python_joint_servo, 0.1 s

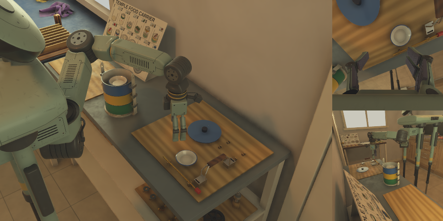R joints -56 109 79 122 69 89 -40, 610 -57 915, 0 0 -100, -46 -89 0, 94. Torso joints 614. Base. Camera 36 -776 1742, 46 63 -63, 80 -59 0
arm.servo_j([-0.983, 1.895, 1.377, 2.136, 1.196, 1.557, -0.700])
arm.gripper.move(0.094)
torso.move(0.614)
base.move(0.000, 0.000, 0.000)

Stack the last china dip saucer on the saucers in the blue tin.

arm.servo_j([-0.861, 1.858, 1.457, 2.138, 1.270, 1.504, -0.885])
